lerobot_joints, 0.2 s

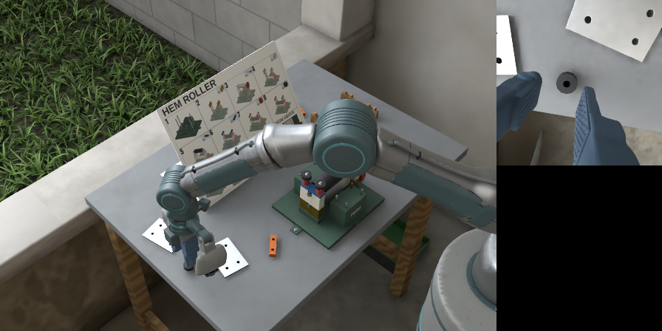R joints -41 59 67 0 54 -49, 559 457 58, 0 0 -100, -100 0 0, 38. Torso joints 193. Base. Camera -177 818 1189, 56 -42 -72, -62 -78 -3
{"j1.pos": -40.9, "j2.pos": 58.7, "j3.pos": 67.0, "j4.pos": -0.2, "j5.pos": 53.9, "j6.pos": -48.8, "grip.pos": 42, "t1.pos": 192.6, "forward.pos": 0.0, "left.pos": 0.0, "turn_left.pos": 0.0}

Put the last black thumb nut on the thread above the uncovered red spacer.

{"j1.pos": -40.9, "j2.pos": 59.9, "j3.pos": 67.1, "j4.pos": -0.1, "j5.pos": 52.5, "j6.pos": -48.9, "grip.pos": 42, "t1.pos": 192.5, "forward.pos": -0.1, "left.pos": -0.1, "turn_left.pos": 0.0}
